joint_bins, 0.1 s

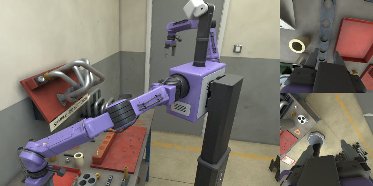R joints 169 2 -19 90 30 -94 9, 468 -378 1267, 0 0 -100, 0 -100 0, 94. L joints 90 93 55 54 -46 -75 4, 280 764 866, 0 -2 -100, 47 -88 1, 52. Torso joints 819. Base. Camera -348 932 1523, 61 -71 -36, -75 -66 2

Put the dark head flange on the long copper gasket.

128 128 128 128 128 128 128 255 128 128 127 128 128 128 128 141 128 128 128 128
